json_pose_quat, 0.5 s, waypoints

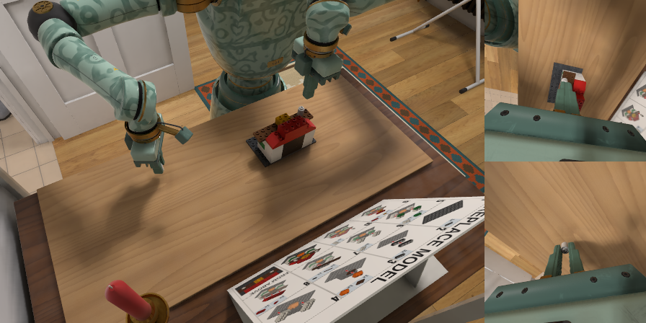R 404 -491 838, 0 0 -100, 87 -48 0, 14. L 446 -110 928, 0 0 -100, 100 2 0, 0. Base. Camera 872 -528 1470, -50 28 -82, 49 87 0
{"right": {"position": [0.404, -0.491, 0.838], "rotation": [0.001, 0.861, 0.508, 0.002], "gripper": 0.014}, "left": {"position": [0.446, -0.110, 0.928], "rotation": [0.002, 0.700, 0.714, 0.000], "gripper": 0.000}, "base": [0.000, 0.000, 0.000]}

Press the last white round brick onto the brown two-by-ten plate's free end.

{"right": {"position": [0.426, -0.389, 0.888], "rotation": [0.000, 0.803, 0.596, -0.003], "gripper": 0.000}, "left": {"position": [0.437, -0.002, 0.948], "rotation": [0.006, 0.700, 0.714, -0.006]}}
